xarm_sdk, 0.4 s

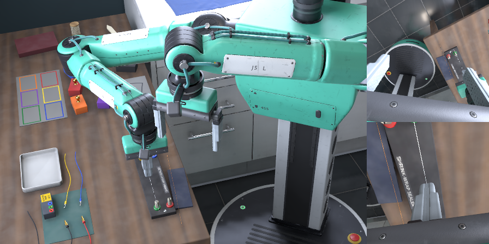R 392 -319 57, 0 -1 -100, 61 -79 1, 0. L 568 -109 382, 0 0 -100, 0 -100 0, 110. Camera 1420 292 1194, -70 -34 -63, -40 92 -5
right.set_servo_cartesian([391.6, -319.3, 56.8, 179.6, 0.4, 37.7])
right.set_gripper_position(0)
left.set_servo_cartesian([567.7, -109.3, 382.0, -179.9, 0.1, 0.1])
left.set_gripper_position(850)

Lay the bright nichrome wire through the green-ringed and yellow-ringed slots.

right.set_servo_cartesian([391.4, -318.3, 49.3, 179.7, 0.5, 37.7])
left.set_servo_cartesian([567.6, -109.3, 382.1, -180.0, 0.1, 0.1])
